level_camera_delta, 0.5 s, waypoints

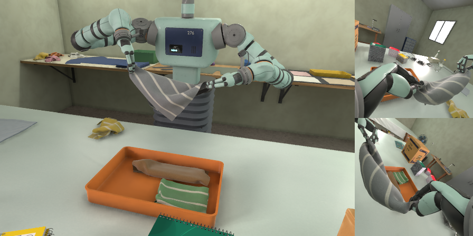R -167 158 876, 10 99 2, 23 0 -97, 0, tips 9 40 101, 17 36 103, 7 46 105. L 122 192 822, -85 39 36, 38 -4 93, 0, tips 12 -39 102, 18 -42 105, 8 -46 105. Base. Camera 470, 1 37 93, 100 -3 0

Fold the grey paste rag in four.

R494509504503505493500t509526483i498484489m496486493 L504487502495504498500t506473483i498520488m497512493
